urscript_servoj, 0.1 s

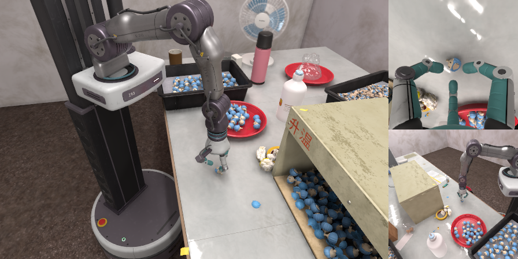R joints -6 66 102 7 -139, 440 38 41, 8 1 -100, -81 59 -6, 33, tips 0 -23 111, 20 11 111, -20 12 111. Torso joints 691. Camera 685 -454 646, -44 63 -64, 83 56 -1
servoj([-0.0971, 1.1518, 1.7797, 0.1241, -2.4194])
rq_move(185)
set_thumb([0.000, -0.023, 0.111])
set_index([0.020, 0.011, 0.111])
set_middle([-0.020, 0.012, 0.111])
set_torso([0.691])

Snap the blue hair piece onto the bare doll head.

servoj([-0.0857, 1.0934, 1.8189, 0.0875, -2.1606])
rq_move(210)
set_thumb([0.000, -0.018, 0.111])
set_index([0.013, 0.007, 0.111])
set_middle([-0.013, 0.008, 0.111])
